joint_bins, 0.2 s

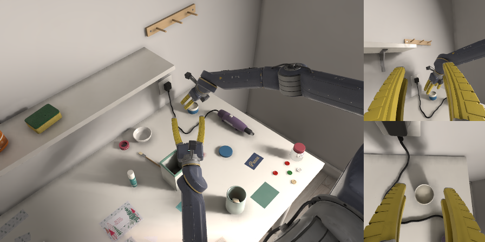R joints 70 11 -91 42 -137 55 -151, 873 -149 75, 53 0 -85, 0 -100 0, 79. L joints 13 21 -31 108 -123 -2 -30, 625 61 284, 77 -55 32, -59 -81 0, 79. Camera 30 485 1068, 57 -38 -73, -61 -79 -6

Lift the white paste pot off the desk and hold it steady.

124 123 129 117 131 121 124 182 128 128 128 128 128 128 128 181
